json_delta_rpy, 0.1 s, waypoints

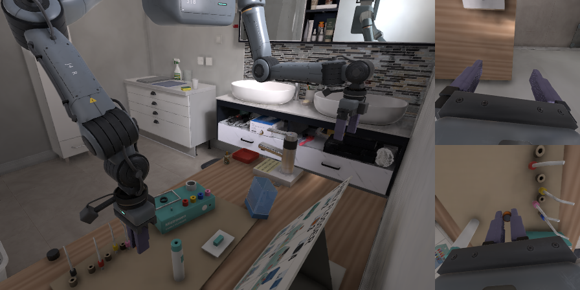R 380 -454 872, 0 -1 -100, -99 -16 0, 17. L 518 266 1013, 0 0 -100, 0 100 0, 94. Base. Camera 823 -595 1320, -69 60 -41, 65 76 0

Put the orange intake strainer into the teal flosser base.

{"right": {"position": {"x": -41.1, "y": 41.2, "z": 13.6}, "rotation": {"roll": 0.4, "pitch": 0.2, "yaw": 0.1}, "grip": 0.13}, "left": {"position": {"x": 0.0, "y": -0.2, "z": 0.0}}}
